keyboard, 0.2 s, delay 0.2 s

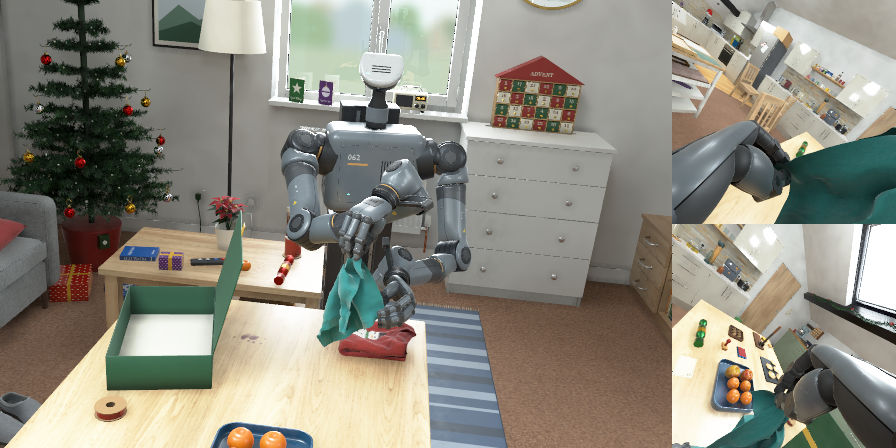R 89 557 1380, -27 92 -28, -54 -39 -75, 0, tips 18 45 121, 24 57 124, 6 56 124, -13 52 121. L 150 698 1380, -66 27 -70, -73 0 69, 0, tips 15 -45 121, 24 -54 124, 6 -55 124, -13 -50 121. Base. Camera 917, 2 34 94, 100 -7 0

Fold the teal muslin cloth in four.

R> a3 f1 k1 e1 l2 L> d3 r3 s1 e1 l1
